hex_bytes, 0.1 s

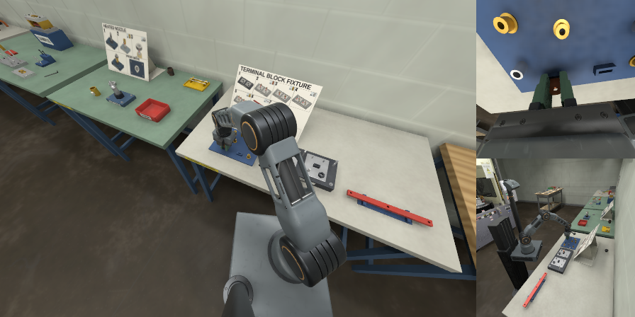R -65 634 502, 0 100 1, 90 0 -44, 17. Base. Camera 671, 0 83 56, 100 0 0

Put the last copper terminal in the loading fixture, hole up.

8007FF7A8800800800FFC800800800
